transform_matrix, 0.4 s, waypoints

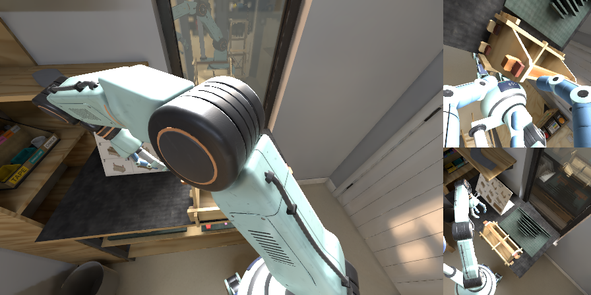R 394 237 324, -16 -53 -83, -23 -80 56, 58, tips 0 -37 147, 32 18 147, -32 19 147. Base. Camera 45 181 696, 65 -25 -72, -37 -93 0
matrix: 0.960 -0.231 -0.159 0.394 -0.280 -0.798 -0.533 0.237 -0.004 0.557 -0.831 0.324; gripper: 0.058; thumb: 0.000 -0.037 0.147; index: 0.032 0.018 0.147; middle: -0.032 0.019 0.147
base: 0.000 0.000 0.000

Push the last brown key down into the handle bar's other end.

matrix: 0.960 -0.230 -0.160 0.400 -0.280 -0.797 -0.535 0.254 -0.004 0.558 -0.830 0.346; gripper: 0.059; thumb: 0.000 -0.038 0.146; index: 0.032 0.019 0.147; middle: -0.033 0.019 0.147
